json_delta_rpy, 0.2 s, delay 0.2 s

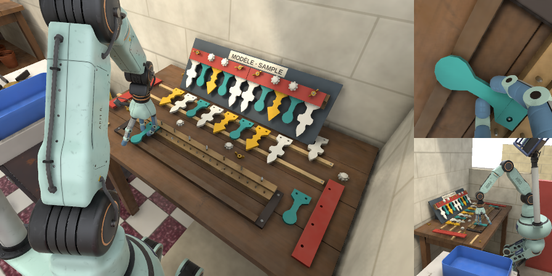R 369 216 33, -11 9 -99, 98 -17 -12, 71, tips 0 -95 140, 18 8 149, -14 8 149. Base. Camera -109 -314 676, 62 33 -71, 46 -89 -2

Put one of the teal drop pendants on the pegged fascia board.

{"arm": {"rotation": {"roll": 0.2, "pitch": 0.5, "yaw": 0.0}, "grip": 0.60, "index": {"index_x": 1.9, "index_y": 1.5, "index_z": -1.1}, "middle": {"middle_x": -0.2, "middle_y": -0.2, "middle_z": -1.1}}}
